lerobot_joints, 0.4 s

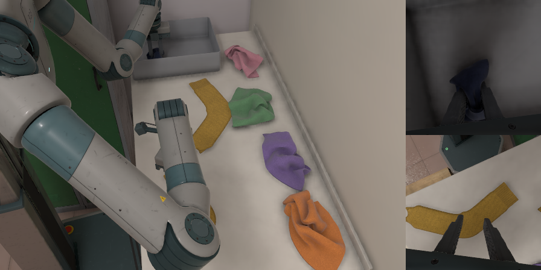R joints 50 48 -85 134 54 -90 124, 376 -208 139, 0 0 -100, 64 77 0, 44. L joints 27 -2 56 89 -24 -103 24, 473 529 23, 0 0 -100, 99 -14 0, 27. Torso joints 937. Base. Camera 258 -855 1029, 20 65 -73, 95 -30 -1
{"right_j1.pos": 50.5, "right_j2.pos": 48.5, "right_j3.pos": -84.7, "right_j4.pos": 133.7, "right_j5.pos": 53.9, "right_j6.pos": -90.1, "right_j7.pos": 123.9, "right_grip.pos": 34, "left_j1.pos": 27.3, "left_j2.pos": -2.0, "left_j3.pos": 56.2, "left_j4.pos": 89.3, "left_j5.pos": -24.1, "left_j6.pos": -102.6, "left_j7.pos": 23.9, "left_grip.pos": 21, "t1.pos": 936.6, "forward.pos": 0.0, "left.pos": 0.0, "turn_left.pos": 0.0}

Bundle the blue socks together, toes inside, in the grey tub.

{"right_j1.pos": 50.5, "right_j2.pos": 48.5, "right_j3.pos": -84.7, "right_j4.pos": 133.7, "right_j5.pos": 53.9, "right_j6.pos": -90.1, "right_j7.pos": 123.9, "right_grip.pos": 34, "left_j1.pos": 27.3, "left_j2.pos": -2.0, "left_j3.pos": 56.2, "left_j4.pos": 89.2, "left_j5.pos": -24.1, "left_j6.pos": -102.5, "left_j7.pos": 23.9, "left_grip.pos": 40, "t1.pos": 936.5, "forward.pos": 0.0, "left.pos": -0.1, "turn_left.pos": 0.0}
